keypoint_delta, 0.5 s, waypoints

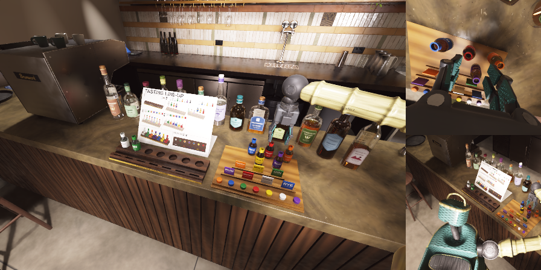R 335 465 617, -1 100 0, 95 1 -32, 56. Base. Head -16 36. Camera 616, 0 59 81, 100 0 0

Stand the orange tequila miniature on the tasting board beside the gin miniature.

R568516494502500499502498499 B500500500
